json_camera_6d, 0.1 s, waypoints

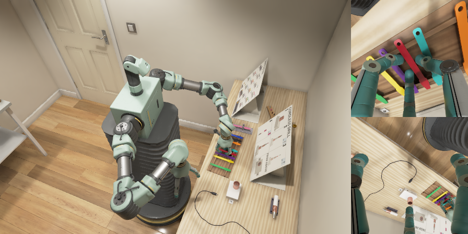R 29 296 1140, 7 68 73, 30 -71 63, 142, tips 0 -82 147, 71 41 147, -71 41 147. L 307 216 1521, 8 68 73, 43 -68 59, 24, tips 0 20 147, 17 -10 147, -17 -10 147. Base. Camera 2101, -8 -68 -73
{"right": {"position": [0.029, 0.296, 1.140], "rotation": [-0.951, -0.173, 0.258, 0.301, -0.714, 0.632], "gripper": 0.142, "thumb": [0.000, -0.082, 0.147], "index": [0.071, 0.041, 0.147], "middle": [-0.071, 0.041, 0.147]}, "left": {"position": [0.307, 0.216, 1.521], "rotation": [-0.898, -0.273, 0.346, 0.434, -0.683, 0.588], "gripper": 0.024, "thumb": [0.000, 0.020, 0.147], "index": [0.017, -0.010, 0.147], "middle": [-0.017, -0.010, 0.147]}, "base": [0.000, 0.000, 0.000]}

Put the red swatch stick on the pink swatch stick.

{"right": {"position": [0.029, 0.295, 1.140], "rotation": [-0.951, -0.173, 0.258, 0.302, -0.713, 0.633], "gripper": 0.142, "thumb": [0.000, -0.082, 0.147], "index": [0.071, 0.041, 0.147], "middle": [-0.071, 0.041, 0.147]}, "left": {"position": [0.307, 0.216, 1.521], "rotation": [-0.901, -0.266, 0.343, 0.427, -0.687, 0.588], "gripper": 0.014, "thumb": [0.000, 0.014, 0.147], "index": [0.013, -0.008, 0.147], "middle": [-0.013, -0.008, 0.147]}, "base": [-0.001, 0.000, 0.000]}
